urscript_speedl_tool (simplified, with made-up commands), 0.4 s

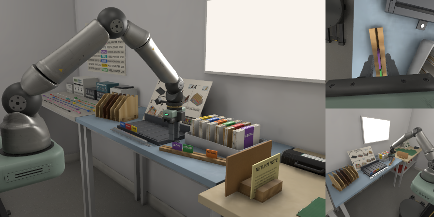R 47 367 1142, 0 100 0, 57 0 82, 26. Base. Camera 1238, 0 21 98, 100 0 0

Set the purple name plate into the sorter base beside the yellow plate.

speedl(in_tool([-0.040, -0.011, 0.000, 0.01, 0.00, -0.05]), a=5)
rq_move(195)
set_base([0.000, 0.000, 0.000])
